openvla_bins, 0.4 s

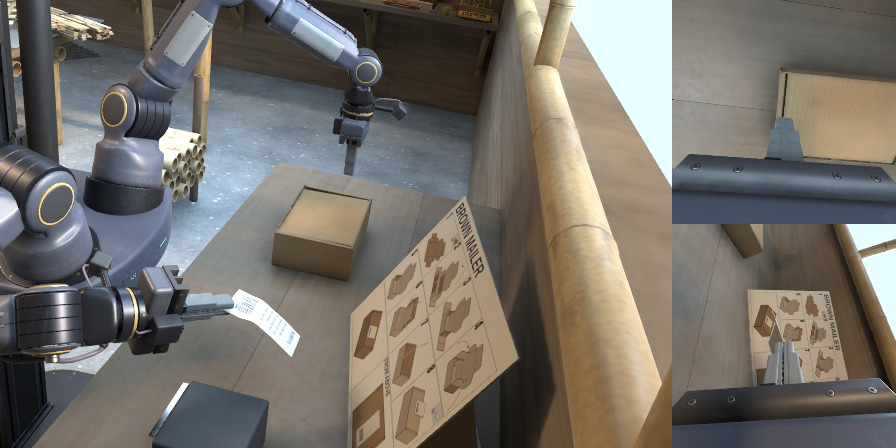R -154 110 909, 78 0 63, 37 -80 -47, 0. L 29 -120 1459, -13 88 45, -19 43 -88, 0. Base. Camera 691, 13 -88 -45

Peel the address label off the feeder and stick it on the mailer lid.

162 101 194 128 127 130 0 128 128 128 128 128 128 0 128 128 128
